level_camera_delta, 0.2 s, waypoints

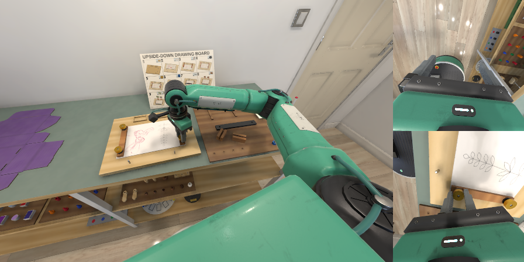R -66 430 384, 1 100 0, -59 1 80, 27. L -611 442 -181, 1 100 1, -21 0 98, 110. Base. Head -23 46. Camera 486, 0 72 70, 100 0 0

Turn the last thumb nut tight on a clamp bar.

R500500500500500500506 L500500500500501500500 B500500500 E504500
